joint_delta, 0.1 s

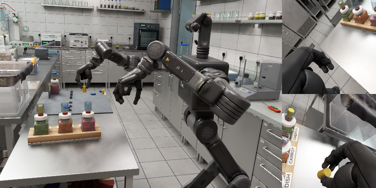R joints 88 17 -67 76 -133 96 -116, 609 -83 254, -1 0 -100, 96 -26 -1, 14, tips 15 31 125, 25 59 126, 6 62 125, -10 41 61, -22 40 56. L joints 80 79 -48 118 87 -84 25, 404 343 302, 0 0 -100, -97 24 0, 37, tips 15 -21 125, 24 -73 125, 7 -73 125, -10 -40 66, -21 -39 59. Torso joints 336. Base. Camera 486 1271 585, -13 -96 -26, -99 13 5

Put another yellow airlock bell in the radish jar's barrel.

R499502501499500497498486t501506499i499496499m500499500r500500500l500500500 L502495499499497496503501t500500500i500500500m500500499r500500500l501500500 B481530539
